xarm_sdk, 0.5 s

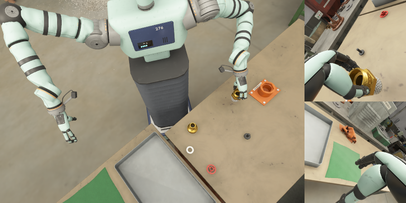R 377 -413 341, 0 0 -100, 100 0 0, 81, tips 13 -10 103, 18 89 104, 3 90 105. L 275 368 146, -1 -1 -100, -99 -16 1, 39, tips 13 -13 104, 18 -63 105, 3 -67 106. Base. Camera 692 11 1112, -43 -8 -90, 15 98 -16
right.set_servo_cartesian([376.9, -413.0, 341.1, 180.0, 0.0, 90.0])
right.set_gripper_position(850)
right.move_thumb(12.6, -10.3, 103.3)
right.move_index(17.8, 89.0, 104.3)
right.move_middle(3.4, 89.6, 105.3)
left.set_servo_cartesian([275.2, 367.8, 146.1, 179.2, -0.2, -80.9])
left.set_gripper_position(410)
left.move_thumb(13.0, -13.3, 104.5)
left.move_index(18.3, -63.0, 105.2)
left.move_middle(2.6, -66.6, 105.7)
base.move(0.0, 0.0, 0.0)

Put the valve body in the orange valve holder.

right.set_servo_cartesian([376.4, -413.3, 341.1, 179.9, 0.0, 90.0])
left.set_servo_cartesian([258.8, 464.2, 154.7, 179.5, 0.4, -60.1])
left.set_gripper_position(249)
left.move_thumb(15.9, -49.4, 91.4)
left.move_index(16.6, -39.5, 97.8)
left.move_middle(4.2, -50.1, 100.8)
